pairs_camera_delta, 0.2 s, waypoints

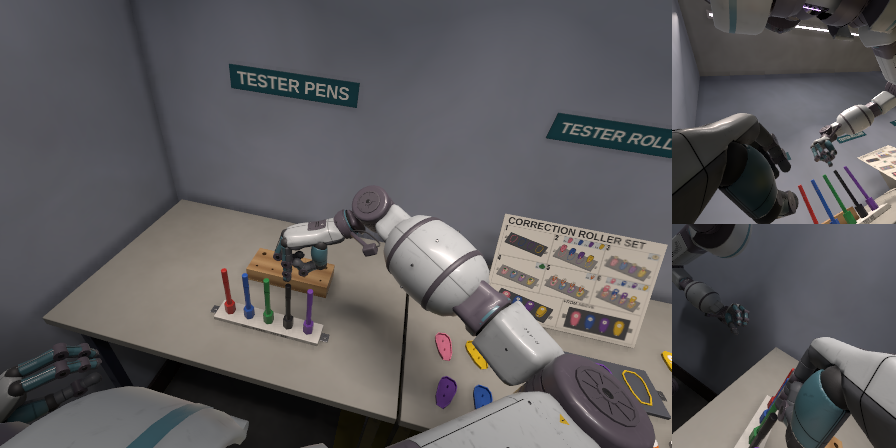R -107 117 754, -38 79 48, -93 -34 -17, 0, tips 30 55 100, 26 61 154, 8 54 93. L -469 280 615, 71 -12 69, -28 86 43, 30, tips 22 -33 154, 30 -83 155, 6 -84 154. Base. Camera 1598, 8 -80 -60

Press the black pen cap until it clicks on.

R: position x=-1 y=+4 z=+4 thumb thumb_x=+0 thumb_y=+0 thumb_z=+0 index index_x=+0 index_y=-1 index_z=+0 middle middle_x=+1 middle_y=-1 middle_z=+1 | L: position x=+0 y=+0 z=+1 rotation rx=-0.1 ry=+0.0 rz=+0.0 grip=+1 thumb thumb_x=+0 thumb_y=+0 thumb_z=+0 index index_x=+0 index_y=+0 index_z=+0 middle middle_x=+0 middle_y=+0 middle_z=+0 | base forward=+0 left=+0 turn_left=+0.0
